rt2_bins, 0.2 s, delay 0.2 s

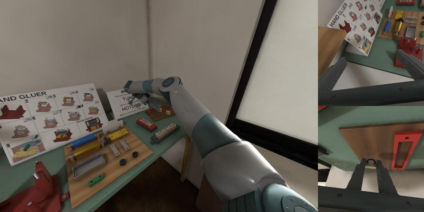R 722 -504 61, -28 -66 -70, 92 -39 0, 27. L 611 373 324, 42 -61 -67, -86 -50 -7, 128. Base. Head -38 25. Camera 129 -55 435, 71 -56 -43, -61 -79 0

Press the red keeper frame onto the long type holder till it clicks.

0 129 128 129 171 108 123 255 128 128 128 128 128 128 0 128 128 128 128 128
